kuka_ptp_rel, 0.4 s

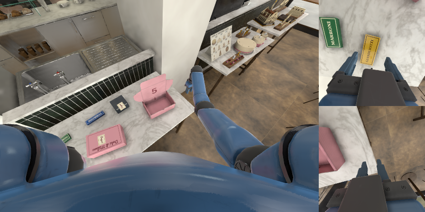R joints 4 42 49 0 -92 -33, 669 -256 126, 0 0 -100, 49 -87 0, 30. L joints 87 26 70 5 -102 -140, 127 700 84, 8 -11 -99, -81 -59 0, 81. Torso joints 757. Base. Head 0 60. Camera 97 0 865, 50 0 -87, 0 -100 0

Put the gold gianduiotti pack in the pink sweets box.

R: PTP_REL {A1 0.02, A2 -0.07, A3 0.14, A4 0.01, A5 -0.06, A6 -0.02}
L: PTP_REL {A1 -1.31, A2 0.43, A3 -7.39, A4 -0.27, A5 6.74, A6 -2.62}
L: GRIP(83.8)
